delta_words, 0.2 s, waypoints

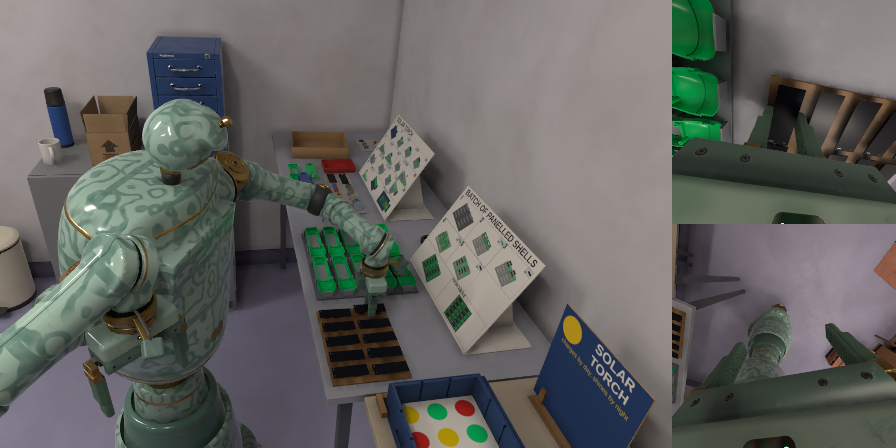R -246 578 502, 1 100 0, -64 1 -77, 110. L 141 869 1037, 0 100 1, 15 1 -99, 31. Base. Camera 895, 3 51 86, 100 -6 0

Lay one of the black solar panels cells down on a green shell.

R right 0 L right 1 up 25 away 3 cw 1 close 6
